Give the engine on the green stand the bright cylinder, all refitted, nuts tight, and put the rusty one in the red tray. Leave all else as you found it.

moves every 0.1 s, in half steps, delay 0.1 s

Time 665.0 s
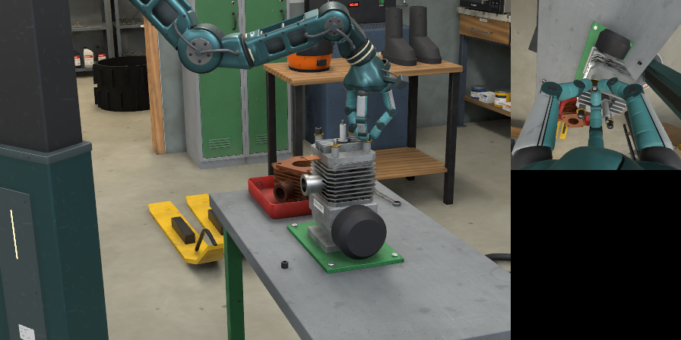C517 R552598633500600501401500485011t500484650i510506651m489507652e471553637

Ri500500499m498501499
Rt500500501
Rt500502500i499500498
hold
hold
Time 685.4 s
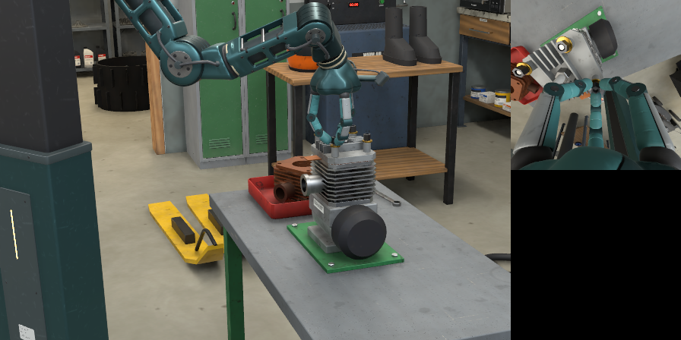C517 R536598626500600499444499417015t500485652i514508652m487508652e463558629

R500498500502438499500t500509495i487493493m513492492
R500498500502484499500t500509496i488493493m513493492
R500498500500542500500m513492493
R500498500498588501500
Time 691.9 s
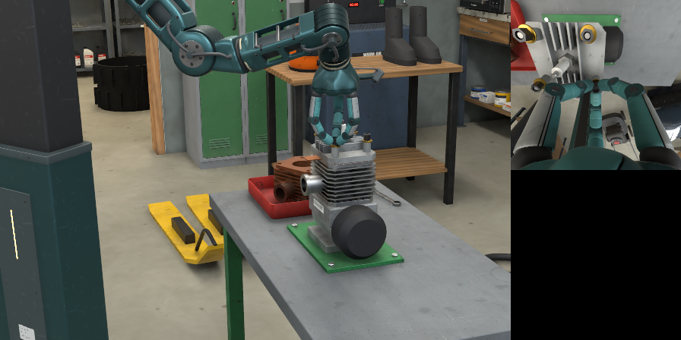C517 R536598626500600500472500404009t500487651i511506651m489506652e469553627

R500498500499606498500t500504498i493496496m510494494
R500498500499610498500i494497497m508495496
R500500500500610500500t500501500i498499499m503498499
R500498500500594500500t500499500i500500499m499500500
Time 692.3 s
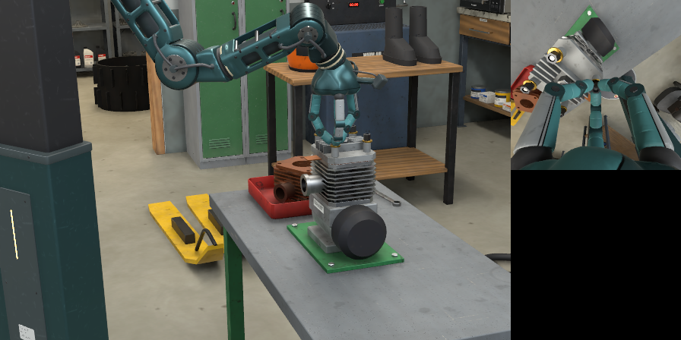C517 R536598626500600500412500452009t500487651i511506651m489506651e460560631

R501500502499516498500i501500500
R500500500500434500500t500499499m500500499
R500500500500398500500
R502500499500392500500t500496502i503502502m499501501
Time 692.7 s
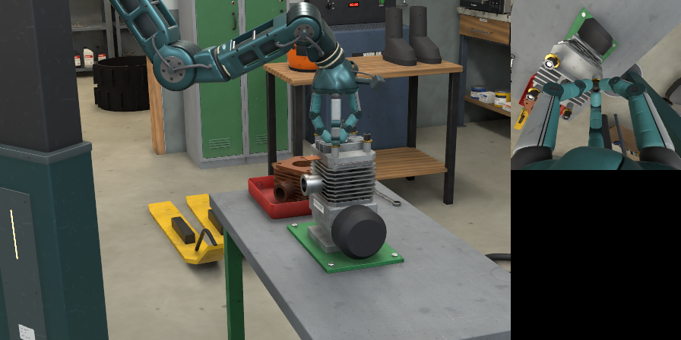C517 R536598626500600500415500447013t500485650i512507651m488507652e459561632

R502500499500392500500t500501500i497498499m504498498
R501500502501400502500t500506498i491495496m510494495
R501500502503436501500t500510495i487492492m515492491
R500498500502484499500m513492492
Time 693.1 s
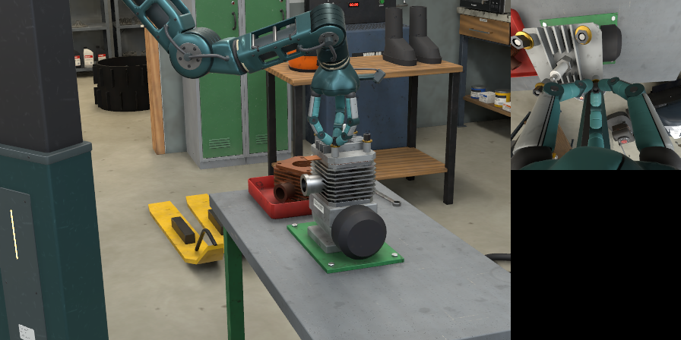C517 R536598626500600500474499403010t500487650i511506651m489506651e468554627

R500498500500542500500t500506497
R500498500498588501500
R500498500500606500500i490494494
R500498500500608500500t500505498i492496496m510495495
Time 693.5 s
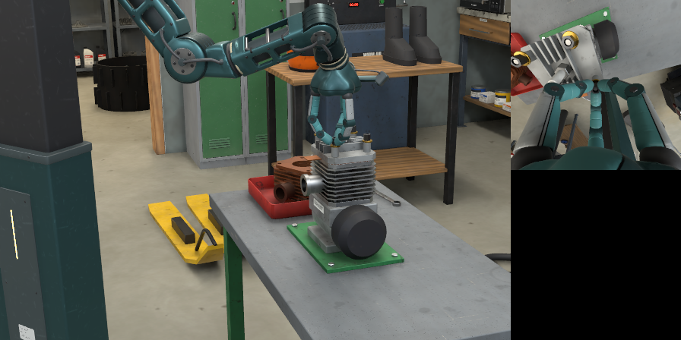C517 R536598626499600500439499421009t500487650i510506650m489506651e465556628

R501498502499608498500t500502499i497498498m503498498
R501498502499594498500t500499500i501500500m499500500
R501498502500516500500
R500500500500436500500
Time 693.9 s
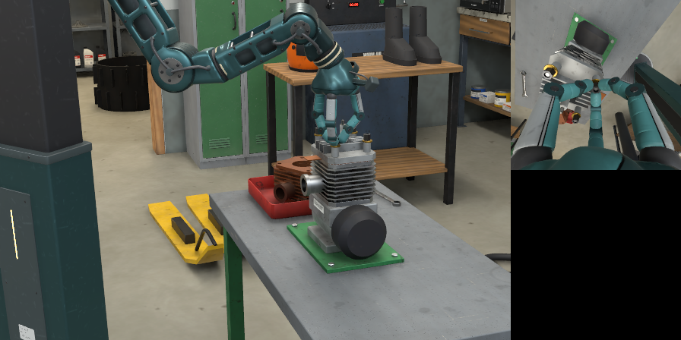C517 R536598626500600500403500478012t500486650i512507651m488507651e457562634

R500502500500398500500
R502502499500390500500t500498502i503502501m498501501
R502500499501392502500i500500501m501500500
R500498500501400502500t500503499i494497497m507496496
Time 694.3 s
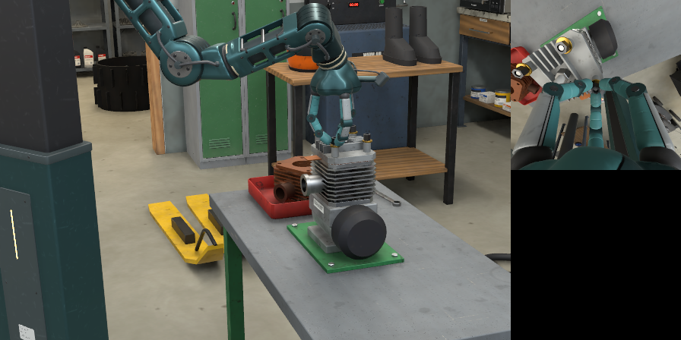C517 R536598626500600499443499418015t500484651i514508651m486508652e463558630

R500498500503436501500t500508496i488493494m513492493
R500500500502484499500t500509495i488493493m514492492
R500500500500542500500t500508496
R498500501498588501500
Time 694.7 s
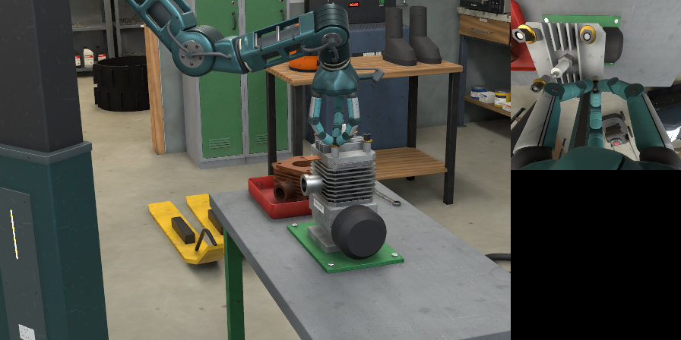C517 R536598626500600500472500404009t500487650i510506650m489507651e469553627

R498498501500606500500
R500500500500608500500t500506498i492495496m510494495
R501500502500608500500t500502499i497498498m503498498
R501498502499594498500t500499500i501500500m499500500
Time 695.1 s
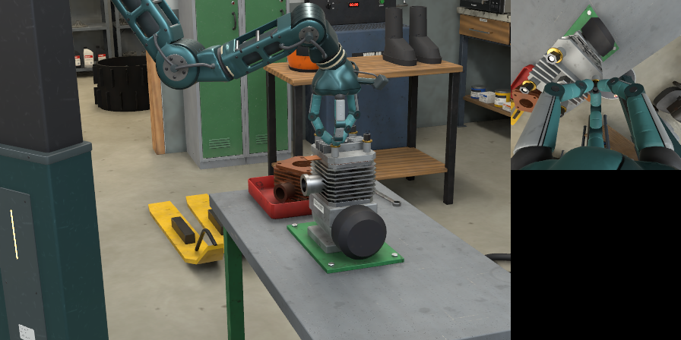C517 R536598626499600500412499452009t500487651i510506650m489507651e461560631

R501500502499518498500
R501500502500436500500
R500502500500398500500
R502500499500390500500t500499502i503502502m500500501
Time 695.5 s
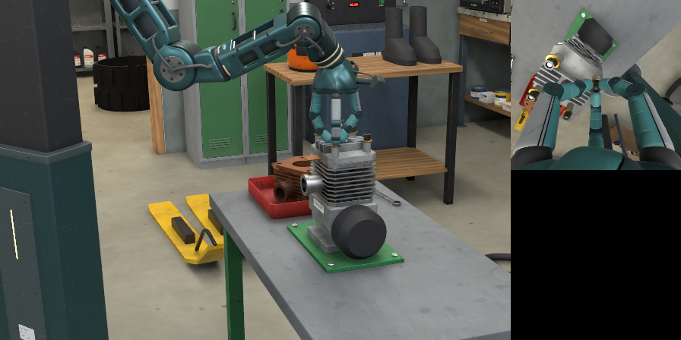C517 R536598626500600499415499448012t500486651i512507651m487507651e459561632

R500500500501390502500t500501502m498501501
R500500500503400501500t500499500i498499499m502499499
R500500500502438499500t500505497i491495495m509495495
R500498500500478500500t500511495i484491492m515491492
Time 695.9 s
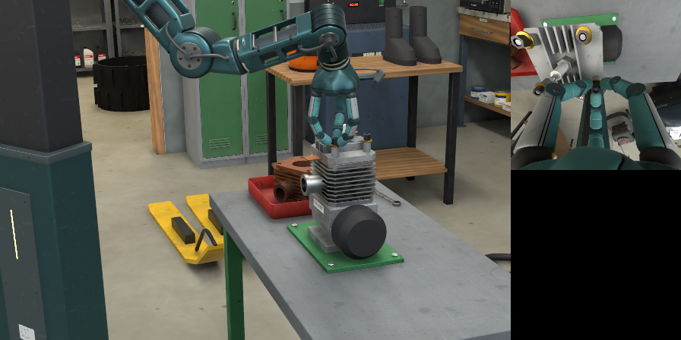C517 R536598626500600500474500403013t500485652i513507651m487508652e468554627

R500498500t500510495m515491492
Rt500505498i492495497m509495496
Ri492496496
Rm509495495
R500500500500508500500
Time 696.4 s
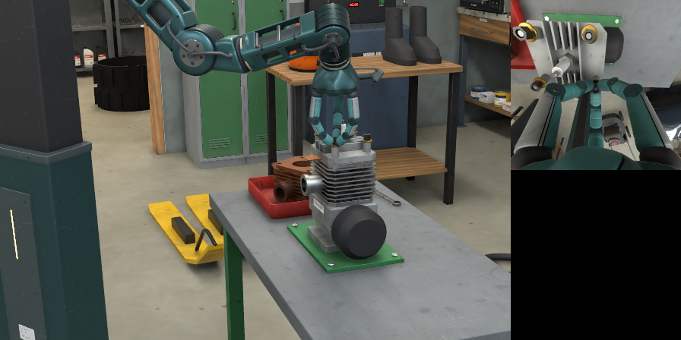C517 R536598626500600500479500402009t500487651i510506651m488507652e470552627

R500500500500546500500
R500500500500586500500
R500500500500606500500t500506497i491495495m510494494
R498500501499608498500t500505497i493496496m508495495
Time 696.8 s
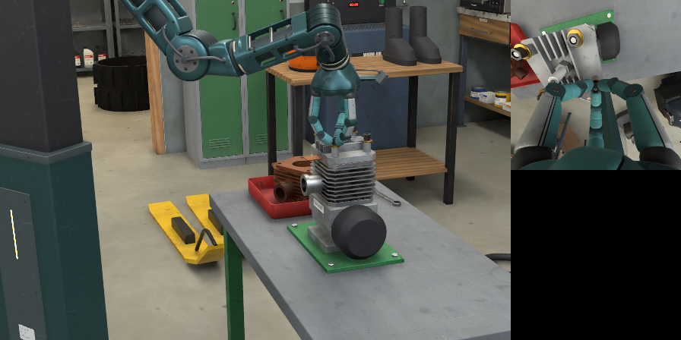C517 R536598626499600500447500415009t500487651i510506651m488507652e465556628

R498500501499608498500t500502499i498499499m503498499
R501500502500594500500t500499500i501500500m499500500
R501500502500518500500t500499500m499501500
R498500501500434500500t500498500i501501500m499501500
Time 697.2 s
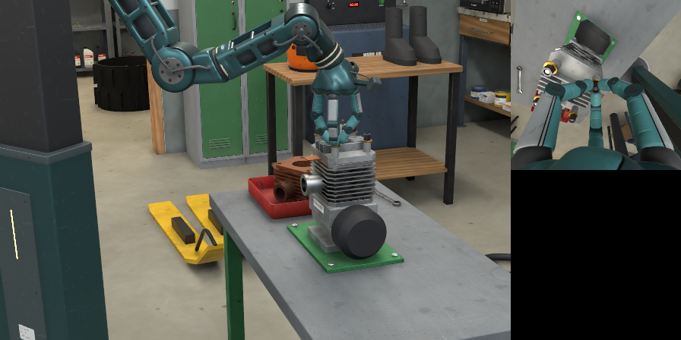C517 R536598626500600500403500477011t500486651i511507652m488507652e458562634

R500500500500398500500t500498500m499501500
R502500499500392500500t500501501i501501501m501499501
R502500499501392502500t500503501m503498501
R501500502503398501500t500501501m504498500
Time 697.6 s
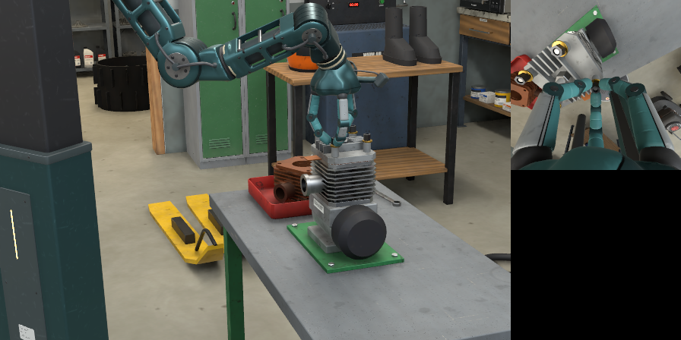C517 R536598626500600499435499424014t500484652i513507652m486508652e463558629

R500498500502436499500t500502499i497498499m504498498
R502500499500486500500t500505496i491495495m509495494
R502500499500544500500t500509495i487493493m513493492
R500500500500588500500t500506497i492495495m510494494
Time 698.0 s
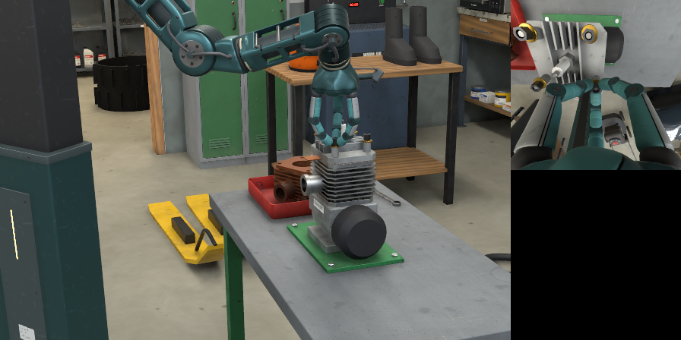C517 R536598626500600500477500403010t500487652i511507652m488507653e469553627

R500498500500606500500t500507497i491495495m511493493
R500498500499608498500t500505498i493496496m509495495
R500498500499608498500t500502499i497499499m503498499
R500498500499594498500t500499500i501500500m499500500
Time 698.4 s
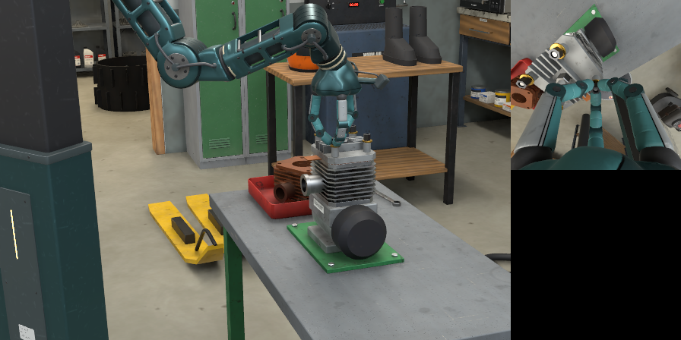C517 R536599626500600500418500443009t500487651i511506651m489506652e460560631

R501498502500518500500t500499500m499501500
R500500500500436500500t500498500i501501500m499501500
R500502500500398500500
R500500500500390500500t500501501i501501501m503498500
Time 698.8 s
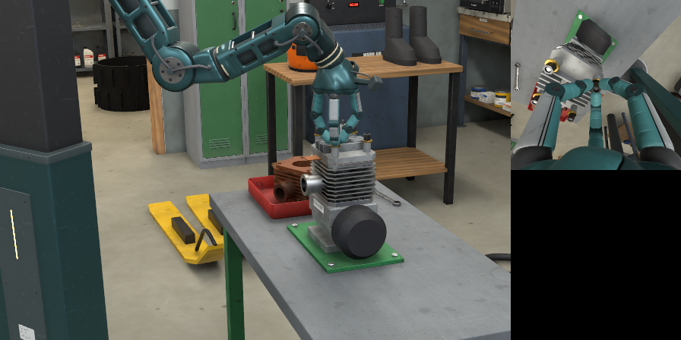C517 R536598626500600500410500457013t500486651i512507652m487507653e459561632

R500500500501390502500t500503501m505497500
R500500500501398502500t500499500m502499499
R502498499502438499500t500503498i494496497m507496496
R502500499502486499500t500507495i488493493m512493492
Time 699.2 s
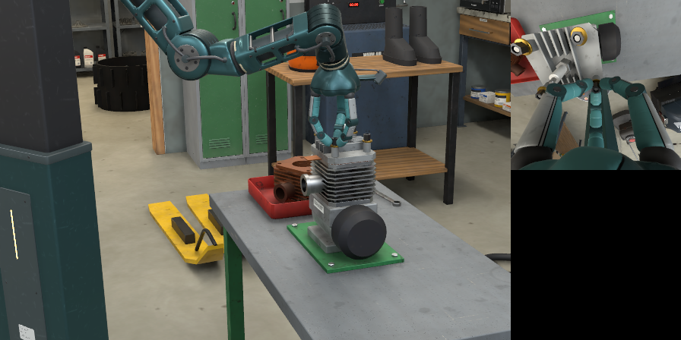C517 R536598626500600500469499405013t500486653i514508653m488507654e468554627

R500500500500542500500t500510495i486492491m515491490
R500500500498586501500i488493493
R500498500498606501500t500507497i490494494m513493492
R500498500500610500500t500505497i492495495m510494494
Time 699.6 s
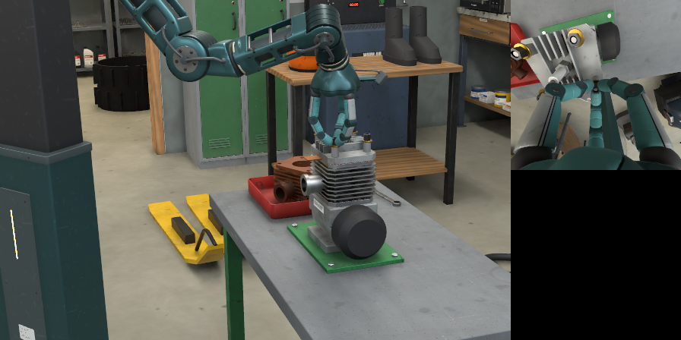C517 R536599626500600500448500415008t500488651i510506651m489506652e465556628

R500498500499608498500t500502499i497498498m504498498
R500498500499594498500t500499500i501500500m499500500
R501498502499518498500t500499500
R498500501500434500500t500498500i501501500m499501500
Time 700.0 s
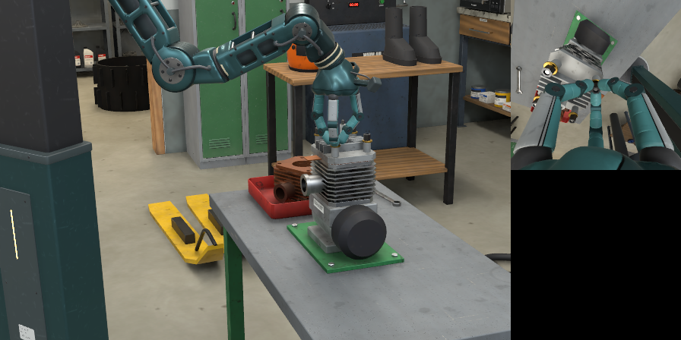C517 R536598626500600500403500477011t500487651i511507651m488507653e458562634

R500502500501398502500
R502500499501390502500t500497501i502501501m502499500
R500500500502392499500m504497500
R500500500502400499500t500501500i498499499m504498498
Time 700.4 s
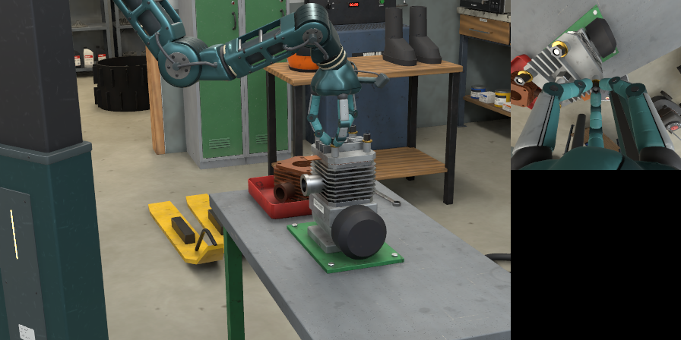C517 R536598626499600499435499424014t500484651i513508652m487508653e463558629

R500498500500436500500t500506497i491495495m509495494
R501498502501484502500t500510495i486492492m514492490
R501500502501542502500
R500500500500588500500
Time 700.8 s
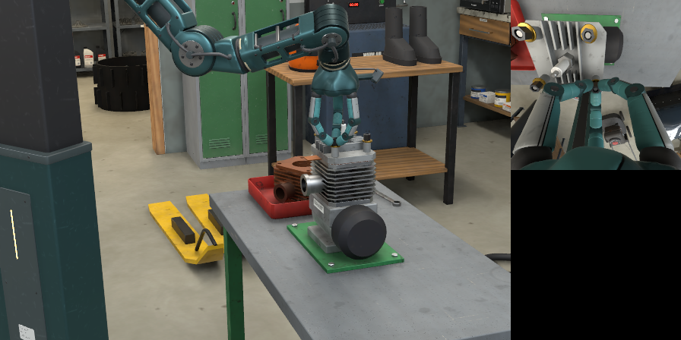C517 R536599626500600500477500403009t500487650i511506650m489506651e469553627

R500498500499608498500
R501498502499610498500t500505498i492496496m510494495
R501498502500608500500t500502499i497498498m503498498
R501498502500594500500t500499500i500500499m499500500
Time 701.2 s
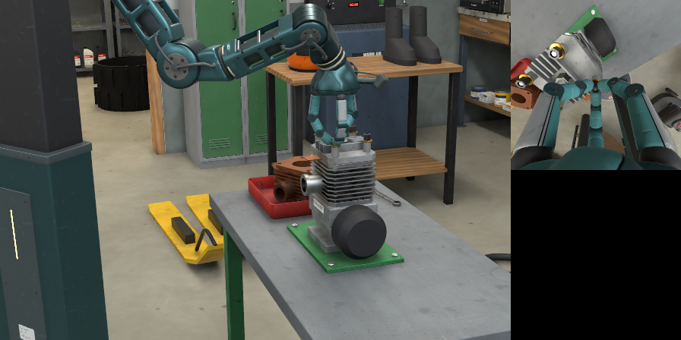C517 R536599626500600500418500443009t500487650i510506650m489506651e460560631

R501500502499516498500t500499500i501500500
R500500500499436498500
R500500500500398500500
R502500499501390502500t500498502i503502501m499501500
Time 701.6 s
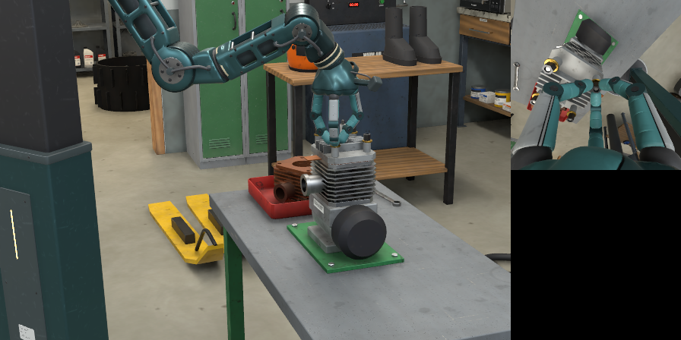C517 R536598626500600500410500457012t500486650i512507651m488507652e459561632

R502500499501390502500t500499501i499499500m503498499
R502500499500400500500t500504499i493496497m509495496
R500500500502438499500t500509496i487492493m515492492
R500500500500484500500t500508496
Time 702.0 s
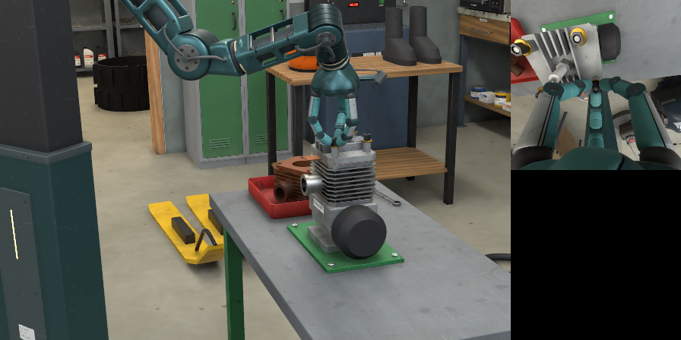C517 R536599626500600499469499405012t500485651i512507651m488507652e468554627

R500500500500542500500
R500500500500588500500
R500498500500606500500
R500500500500610500500t500505497i492496495m510494494
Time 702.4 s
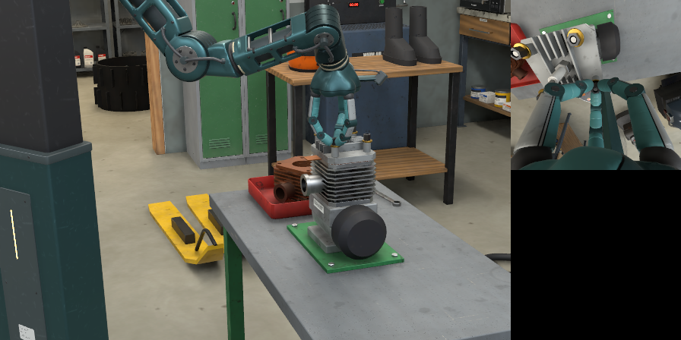C517 R536599626500600500447500415009t500487651i511506650m489506652e465557628

R501500502500610500500t500502499i497498498m503498498
R501498502499594498500t500499500i501500500m499500500
R501498502499516498500t500499500m499501500
R500500500500434500500t500499500
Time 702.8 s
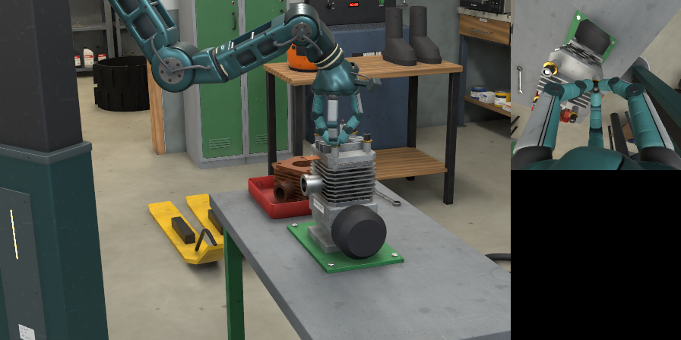C517 R536599626500600500403500477011t500486651i512507651m488507652e457562634

R500502500501398502500
R502500499501390502500t500499502i503502502m501499501
R502500499500390500500t500501502m503498501
R500500500502400499500t500502501m499500500
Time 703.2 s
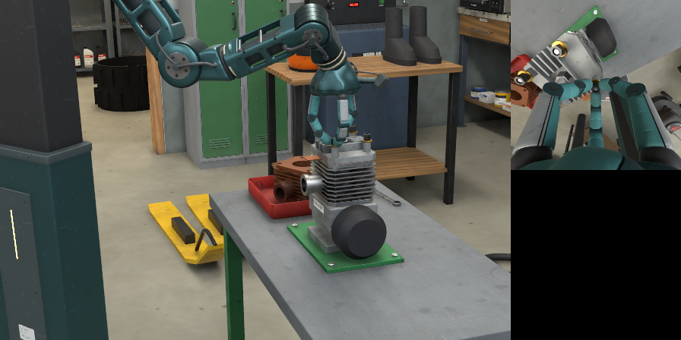C517 R536599626499600500435499424014t500485651i513507651m487508652e463558629

R500500500502438499500t500505500
R500500500500478500500t500502499i496498499m505497498
Rt500506497i491495496m511493495
Ri491495495
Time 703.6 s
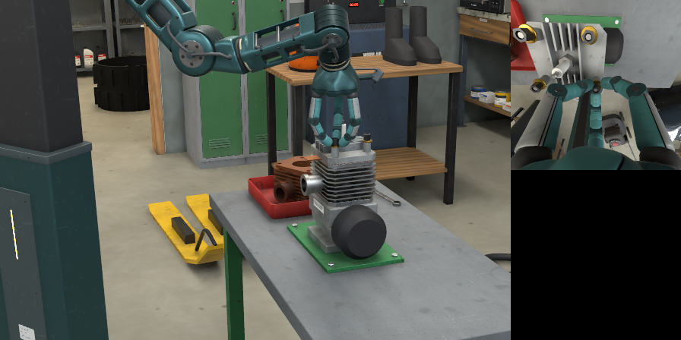C517 R536599626501600500479500402014t500487653i514508653m487508653e469553627

Rt500504498i496498498m508496497
Rt500505497i495497497m508495496
R500498500500508500500t500507496i493496496m511493494
R500498500500546500500
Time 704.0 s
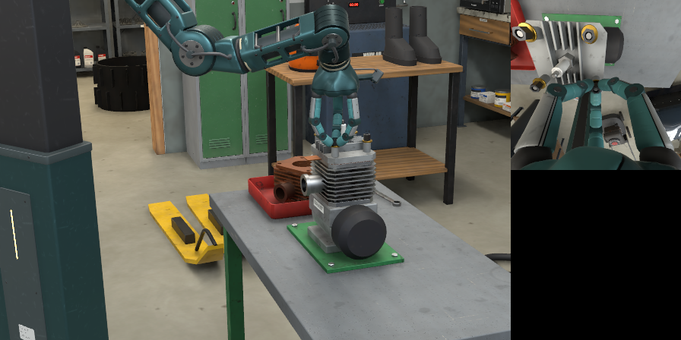C517 R536599626500600500478500402010t500487652i511506651m489507653e469553627

R500500500500586500500
R500498500500604500500i493495496m511493493
R500498500500608500500t500506498i494496497m509494495
R500500500499610498500t500502499i498499499m503498499
